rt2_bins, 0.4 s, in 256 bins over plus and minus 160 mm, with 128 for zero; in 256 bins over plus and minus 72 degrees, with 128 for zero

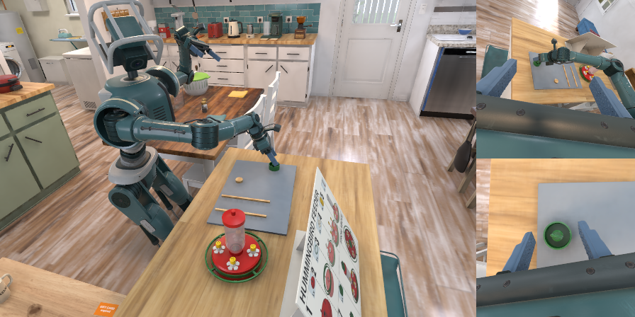R 586 -21 62, 48 3 -88, 6 -100 0, 65. L 293 244 439, 71 -59 -38, -49 -80 34, 110. Base. Camera 542 -1076 718, -9 84 -53, 100 8 -4

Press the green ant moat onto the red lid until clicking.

0 127 128 109 128 128 128 103 128 128 128 128 128 128 0 128 128 128
